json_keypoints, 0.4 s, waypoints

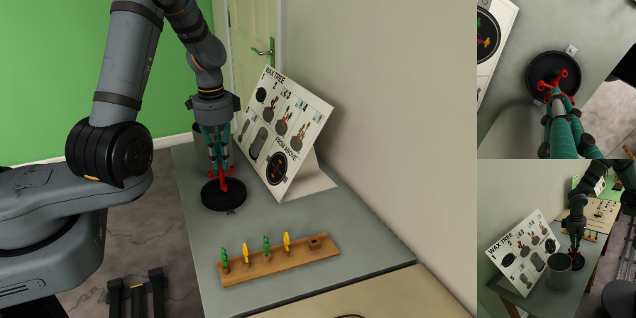R 432 248 897, 0 -2 -100, -26 -97 2, 12. Base. Camera 308 -492 1389, 20 82 -54, 96 -28 -7
{"arm": {"points": [431.8, 250.2, 1016.8, 436.1, 263.5, 896.5, 427.7, 232.3, 897.1]}, "base": [0.0, 0.0, 0.000]}

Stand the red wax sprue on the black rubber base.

{"arm": {"points": [432.0, 250.2, 1014.8, 438.9, 273.7, 894.3, 425.0, 222.0, 895.3]}, "base": [0.0, -0.1, 0.000]}
